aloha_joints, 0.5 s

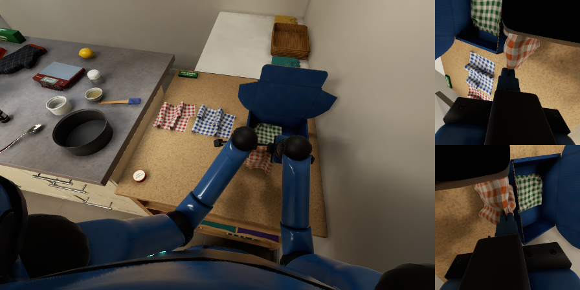R joints -7 4 123 0 -96 -79, 528 -157 167, 50 6 -86, 87 -8 49, 2. L joints -35 17 106 -13 -96 -64, 537 -40 167, 48 -7 -87, -87 7 -49, 2. Torso joints 697. Base. Head 7 56. Camera 101 16 810, 55 6 -83, 12 -99 1
[-0.614, 0.289, 1.845, -0.231, -1.670, -1.126, 0.02, -0.119, 0.067, 2.139, 0.006, -1.679, -1.383, 0.02, 0.697, 0.000, 0.000, 0.000, 0.119, 0.979]

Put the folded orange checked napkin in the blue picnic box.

[-0.598, 0.279, 1.860, -0.221, -1.672, -1.139, 0.00, -0.146, 0.071, 2.138, -0.015, -1.683, -1.365, 0.00, 0.697, 0.000, -0.060, -0.001, 0.120, 0.979]
